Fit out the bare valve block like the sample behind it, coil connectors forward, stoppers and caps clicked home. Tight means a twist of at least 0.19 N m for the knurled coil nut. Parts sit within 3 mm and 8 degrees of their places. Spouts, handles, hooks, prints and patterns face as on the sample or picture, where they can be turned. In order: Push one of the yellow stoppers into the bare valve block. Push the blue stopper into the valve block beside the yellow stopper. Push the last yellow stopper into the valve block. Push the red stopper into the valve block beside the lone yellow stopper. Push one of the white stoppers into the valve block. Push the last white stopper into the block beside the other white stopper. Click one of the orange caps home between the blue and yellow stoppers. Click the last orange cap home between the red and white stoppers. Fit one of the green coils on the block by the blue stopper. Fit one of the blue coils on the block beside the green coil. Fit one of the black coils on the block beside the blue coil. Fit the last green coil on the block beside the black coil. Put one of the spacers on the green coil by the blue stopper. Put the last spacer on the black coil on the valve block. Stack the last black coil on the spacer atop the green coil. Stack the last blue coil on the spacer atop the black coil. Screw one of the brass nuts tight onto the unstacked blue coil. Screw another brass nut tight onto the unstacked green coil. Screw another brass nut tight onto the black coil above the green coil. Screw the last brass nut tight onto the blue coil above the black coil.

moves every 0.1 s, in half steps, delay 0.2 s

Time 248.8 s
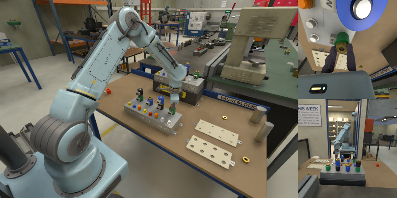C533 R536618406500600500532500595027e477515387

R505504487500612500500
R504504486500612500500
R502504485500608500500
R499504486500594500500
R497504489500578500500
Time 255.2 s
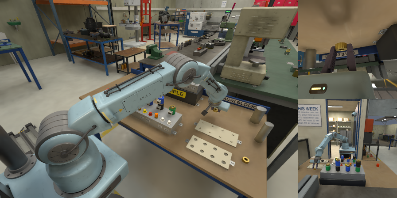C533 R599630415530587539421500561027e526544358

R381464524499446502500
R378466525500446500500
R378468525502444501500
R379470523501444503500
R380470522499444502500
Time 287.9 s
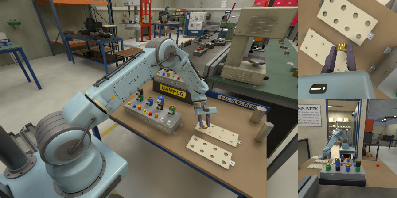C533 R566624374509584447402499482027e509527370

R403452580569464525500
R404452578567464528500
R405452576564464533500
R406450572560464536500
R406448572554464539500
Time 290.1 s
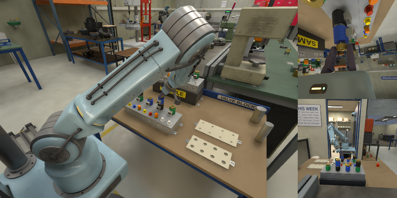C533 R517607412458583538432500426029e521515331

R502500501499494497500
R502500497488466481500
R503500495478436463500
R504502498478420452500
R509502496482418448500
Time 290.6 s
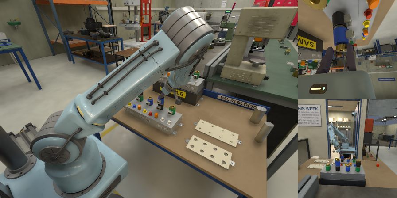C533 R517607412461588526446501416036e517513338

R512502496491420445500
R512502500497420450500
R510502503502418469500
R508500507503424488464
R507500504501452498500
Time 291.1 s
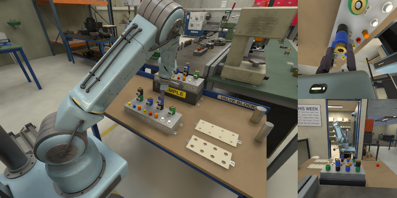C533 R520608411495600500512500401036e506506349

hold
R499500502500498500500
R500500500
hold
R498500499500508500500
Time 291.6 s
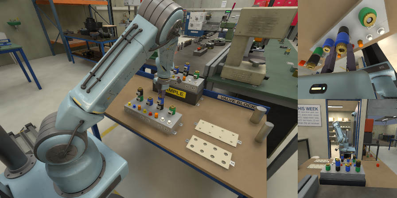C533 R521608412500600500547500412027e507507349

R494502499500544500500
R489504498500584500500
R487504499499604502500e476488516
R487504502499608502500
R486504503499612502500
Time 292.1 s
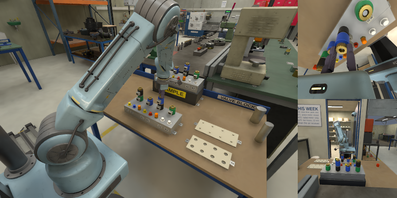C533 R520608412500600500517500401026e504505351

R486504508500614500500
R489504510500612500500
R491504511501610503500
R494504515501612503500
R496504514499612502500
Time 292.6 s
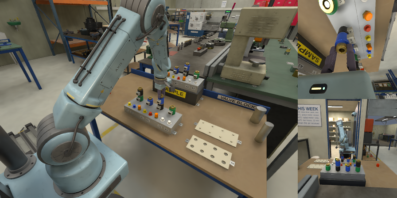C533 R517608413501600500424500435026e495501357

R498504515499610502500
R501504514499612502500
R505504515501612503500
R506504513501612503500
R509504512501610503500
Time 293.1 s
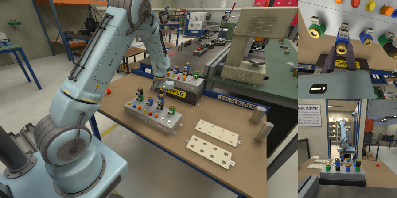C533 R516608416501600500405501533026e486501365

R511504509501612503500
R512504507502612501500
R514504504500610500500
R513506501502612501500
R513506498502614501500
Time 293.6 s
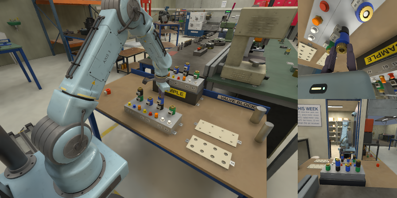C533 R519608418500600500490500600027e477503374

R512506496500610500500
R511506493500612500500
R511506490502614501500
R507506488500612500500
R505506487500612500500e472512523
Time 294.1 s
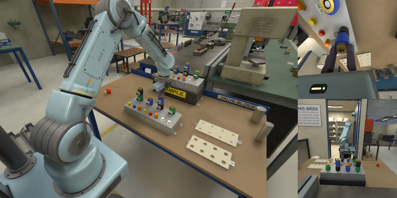C533 R521608417500600500575500566027e471505379

R501506487500612500500
R498506487500612500500
R496506488500608500500
R498506492500570500500
R499506497500528500500
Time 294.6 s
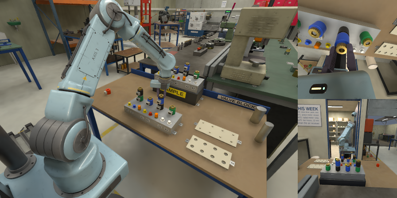C533 R522608414500600500591500460027e461509387

hold
hold
R500500500
hold
hold
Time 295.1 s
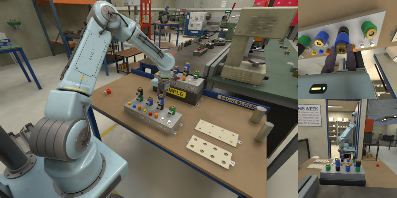C533 R522608413500600500580500441027e460510388

hold
R500500500500500500510
R500500500500500500508
hold
hold
R500500500500498500500
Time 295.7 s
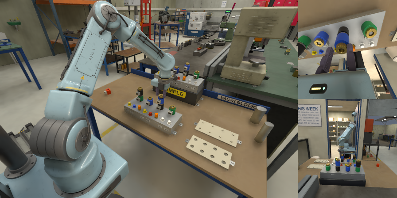C533 R522608413500600500580500441035e460510388

R502502504500466500500
R508504507500422500500
R507502511500396500500
R505500515500388500500
R500500516500390500500
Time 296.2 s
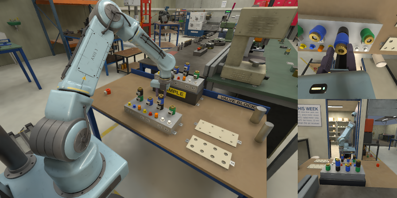C533 R523608414500600500597500475035e463508386

R495500516500390500500
R492498514500388500500
R488498512500390500500
R488500509500390500500
R487500506500390500500
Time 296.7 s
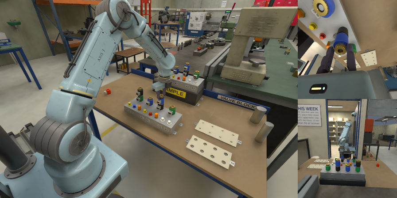C533 R522608418500600500570500571035e472505380

R486500503500392500500
R484500500500390500500
R483500497500390500500
R485500494501390498500
R489500491501390498500
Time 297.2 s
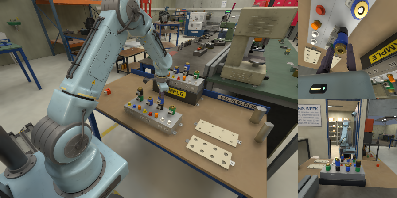C533 R518608419500600500465500594035e480502372

R490500489500390500500
R492500486500390500500
R495500485500390500500
R498500485501390498500
R502500485501390498500
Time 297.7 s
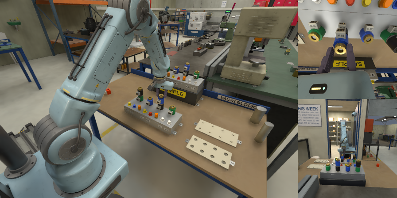C533 R515608416500600500404500527035e486501365

R505498484500390500500
R505500487500390500500
R511500490500390500500
R512500491500390500500
R516500493501392498500
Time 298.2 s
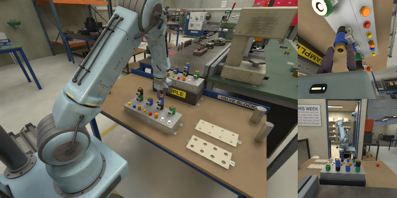C533 R516608412500600500429500430035e495501357

R515500495501392498500
R513500501500394500500
R513500505500396500500
R510500506500420500465
R505500503500462500500
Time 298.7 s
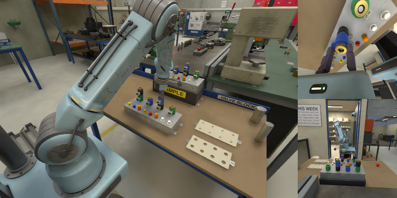C533 R520608412500600500522500402035e504505351

R502500501500490500500
hold
hold
hold
R497502498500524500500
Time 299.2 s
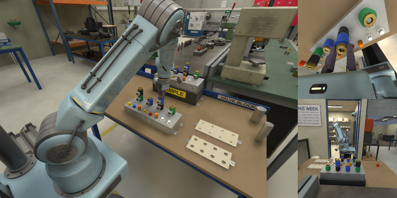C533 R521608412500600500547500412027e507507349

R492502498500566500500
R488502497500596500500
R486502501499604502500
R486502503501606503500e474488517
R487502506500610500500e472488520
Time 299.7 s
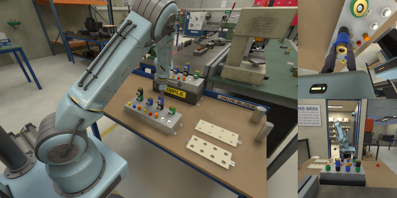C533 R519608412500600500497500400027e503505351

R488502509500610500500
R488502512500612500500
R490502513499610502500
R494502515499612502500
R497502517499612502500
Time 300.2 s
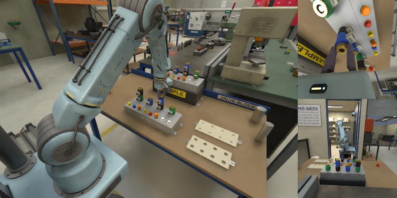C533 R516608413500600500413500451027e495501357

R500502516501612503500
R502502515502610501500
R505504515500610500500
R508504514499612502500
R510504511501612503500
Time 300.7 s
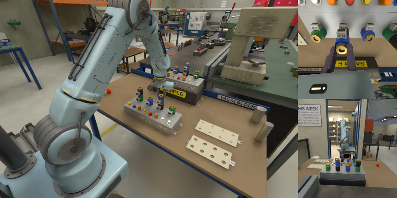C533 R516608417500600500419500559027e485501367

R513504510502612501500
R513504505500610500500
R514504504500610500500
R514504499500612500500
R514504497500612500500
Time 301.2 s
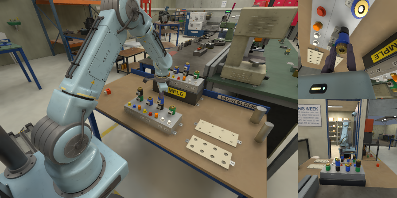C533 R519608418500600500510500600027e477503374

R513504494500610500500
R512504491500610500500
R509504489500610500500
R507504488500610500500
R504504486500612500500
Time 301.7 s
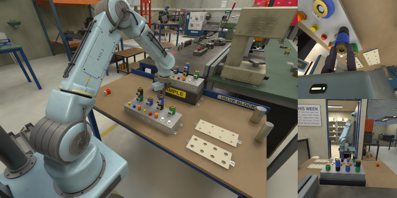C533 R522608417500600500591500542027e470505381

R501506487500612500500
R498506485500610500500
R496506488500594500500
R497504493500552500500
hold
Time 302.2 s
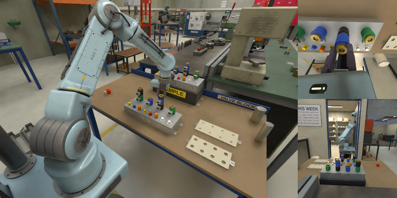C533 R522608414500600500588500453027e462509387

hold
R500500500500500500500
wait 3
R500500500500500500510
R500500500500500500508
hold
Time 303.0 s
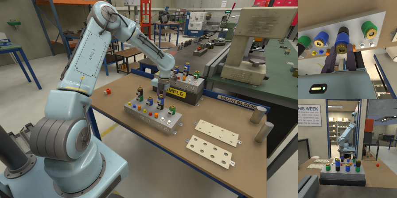C533 R522608413500600500580500441027e459510389

hold
R500500500500498500500
R502502504500470500500
R506504506499426502500
R507504511499398502500
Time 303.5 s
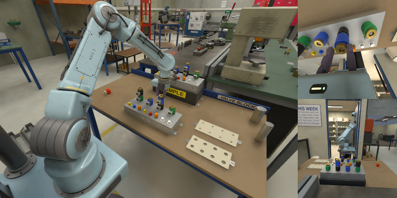C533 R522608413501600500582500443035e460510388

R506502513500390500500
R500498516501390498500
R496498514500388500500
R492500514500390500500
R490500513500390500500
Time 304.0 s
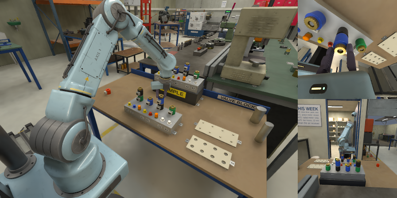C533 R523608416500600500597500525035e468507383

R488500509500390500500
R487500506500390500500
R485500502500390500500
R483500501500390500500
R485500498500390500500
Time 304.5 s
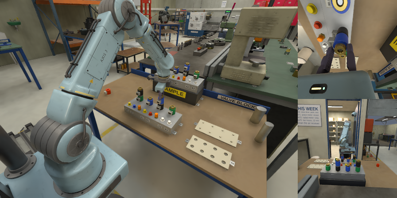C533 R520608419500600500527500596035e476504376

R485500494500390500500
R487498490501390498500
R490498489501388498500
R491500488500388500500
R495500485500390500500
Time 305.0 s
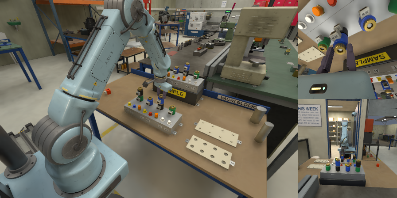C533 R516608418500600500431500573035e483501369

R498500485500390500500
R502500485500390500500
R504500486500390500500
R506500485501390498500
R510500487501392498500
